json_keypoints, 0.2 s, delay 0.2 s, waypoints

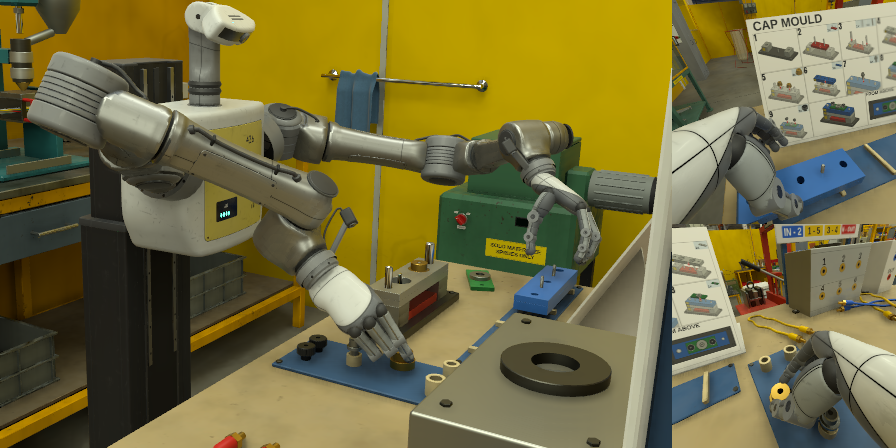R 615 -370 33, 49 42 -77, 65 -76 0, 12, tips 15 30 134, 17 70 135, 7 47 77, -11 44 68. L 750 51 92, -4 -46 -89, -100 9 0, 71, tips 12 -7 134, 25 -95 135, 6 -95 135, -12 -95 131. Base. Camera 963 -1408 484, -39 89 -24, 91 41 3
{"right": {"points": [555.8, -419.5, 125.0, 604.5, -357.5, 33.2, 625.2, -381.7, 33.3], "thumb": [15.3, 30.3, 133.8], "index": [16.6, 69.7, 134.9], "middle": [7.1, 47.0, 77.3], "ring": [-10.7, 43.5, 68.3]}, "left": {"points": [755.3, 106.4, 198.0, 705.0, 55.0, 91.7, 795.7, 46.7, 91.8], "thumb": [11.5, -7.4, 133.7], "index": [24.6, -94.6, 135.5], "middle": [6.2, -94.6, 135.3], "ring": [-11.6, -94.6, 131.3]}, "base": [0.0, 0.0, 0.000]}

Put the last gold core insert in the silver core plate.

{"right": {"points": [553.8, -414.4, 143.6, 606.9, -357.1, 52.0, 619.7, -372.4, 52.0], "thumb": [16.2, 44.0, 130.0], "index": [18.6, 56.7, 131.4], "middle": [7.1, 47.1, 72.4], "ring": [-10.7, 44.0, 63.7]}, "left": {"points": [755.0, 106.7, 198.3, 704.4, 55.2, 92.0, 795.7, 46.9, 92.1], "thumb": [11.4, -5.7, 133.3], "index": [24.6, -95.5, 135.4], "middle": [6.1, -94.7, 135.3], "ring": [-11.5, -94.7, 131.3]}, "base": [-0.3, 0.4, 0.000]}
